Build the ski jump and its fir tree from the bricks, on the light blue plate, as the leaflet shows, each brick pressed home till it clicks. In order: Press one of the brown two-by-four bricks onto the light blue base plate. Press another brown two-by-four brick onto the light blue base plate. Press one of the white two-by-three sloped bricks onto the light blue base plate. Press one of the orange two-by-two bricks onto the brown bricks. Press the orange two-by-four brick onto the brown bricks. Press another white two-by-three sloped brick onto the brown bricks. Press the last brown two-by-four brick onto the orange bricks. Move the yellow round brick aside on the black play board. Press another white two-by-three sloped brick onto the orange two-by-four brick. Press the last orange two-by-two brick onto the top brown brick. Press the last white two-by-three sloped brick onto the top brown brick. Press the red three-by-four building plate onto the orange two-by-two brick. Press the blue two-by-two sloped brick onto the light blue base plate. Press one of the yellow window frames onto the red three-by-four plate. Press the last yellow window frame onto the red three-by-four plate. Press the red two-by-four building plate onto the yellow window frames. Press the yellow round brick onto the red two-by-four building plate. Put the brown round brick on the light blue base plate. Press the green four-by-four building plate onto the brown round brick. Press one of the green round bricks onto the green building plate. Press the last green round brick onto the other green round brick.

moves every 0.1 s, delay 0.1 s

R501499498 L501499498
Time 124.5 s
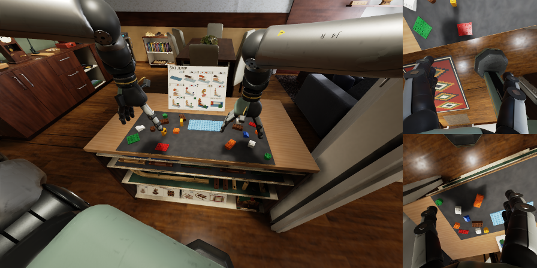C545 R540593346501600500407501538126t500425645i523574647m500574647r477574647e574506278 L445580343500600500592500462126t500576645i523426647m500426647r477426647e394494288 E522544

Ri500503499r500503499
Ri500511495r500511495
Ri500517491r500517491 L500499499
Ri500521487r500521487
Ri500516489r500516489
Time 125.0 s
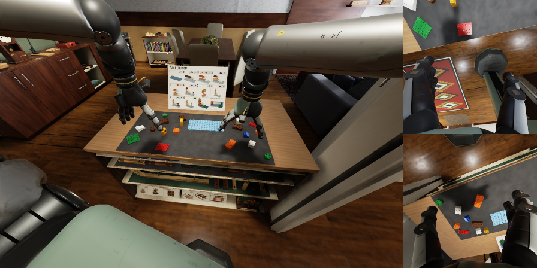C545 R541593346501600500407501538126t500425645i523593637m500574647r477593637e574506278 L445580343500600500592500461126t500576645i523426647m500426647r477426647e394494288 E522544

Ri500511492r500511492
Ri500507495r500507495
Ri500505496r500505496
hold
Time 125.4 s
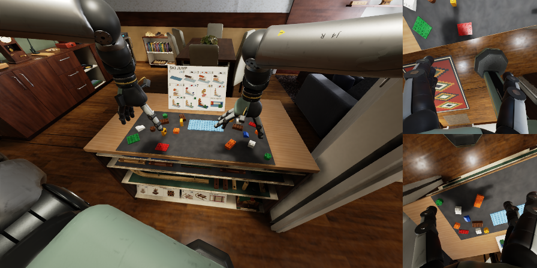C545 R541593346501600500407501538126t500424645i523602629m500574647r477602629e574506278 L445580343500600500592500462126t500576645i523426647m500426647r477426647e394494288 E522544

R503500495t500504500m500496500 L502499497
R508502490500501500500t500507500m500493500 L505498494
R516503483500502500500t500510500m500491500 L510497489
R523505475500502500500t500511500m500490500 L514497485
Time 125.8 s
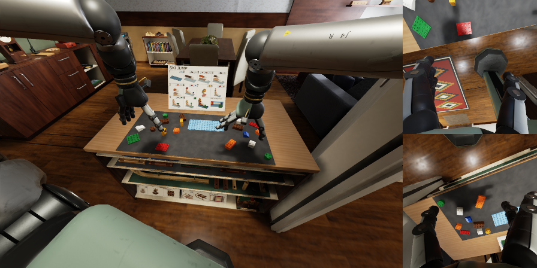C545 R545594341501600499408501540114t500433645i523600632m500565647r477600632e579505276 L448579340500600500592500462126t500576645i523426647m500426647r477426647e395493288 E522544

R529507468501503500500t500509500m500490500 L517497483
R532508465500504500500t500508499m500489499 L518497481
R533508464500504500500t500506499m500489499e539500477 L518497480
R532508464500503500500t500506500m500489500e537500475 L518497481
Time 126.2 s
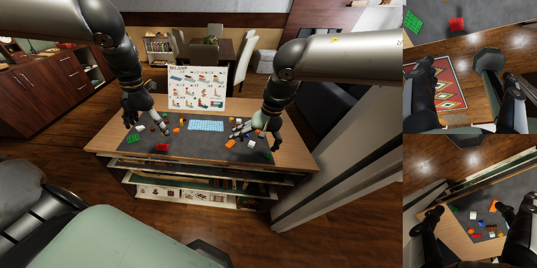C545 R559598326501600500410501544092t500442645i523600632m500551646r477600632e597505268 L455579333499600500592501462126t500576645i523426647m500426647r477426647e395492287 E522544

R532508464500503500500t500507500m500490499e536503474 L518497481
R532509464499504500500t500508500m500489494e533505473 L519498481
R532509464499504500500t500509500m500489489e531506472 L519498481
R532508465500503500500t500509499m500489486e531507469 L518497481
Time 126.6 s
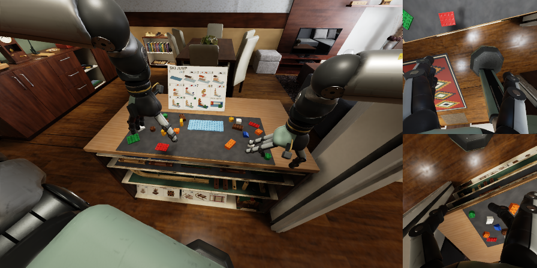C545 R572602311501600500413501549069t500450645i523600632m500537638r477600632e612507255 L462578325499600500592501462126t500576645i523426647m500426647r477426647e398490287 E522544

R531508466500503500500t500509495m500496493e528507469 L518497481
R529508468500503500500t500509492m500496494e524508470 L517497482e505498506
R523506474500503500500t500509490m500497498 L513498485e502502508
R515504482t500509487m500497498 L508499490e501504508
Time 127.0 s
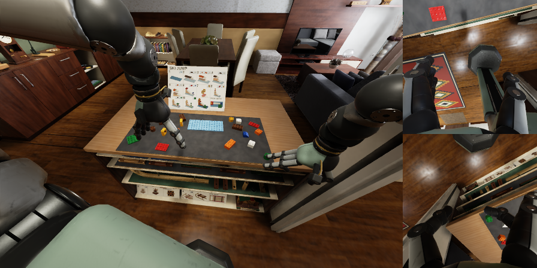C545 R584605299501600500415500553051t500462637i523600632m500531631r477600632e623510242 L468577319499600500592501462126t500576645i523426647m500426647r477426647e399489289 E522544

R508502489499501500500t500508493m500500499 L504499494e500503506
Rt500505500i500501499m500491497r500501499
Rt500496503i500503497m500499500r500503497
Rt500499498i500503497m500501501r500503497
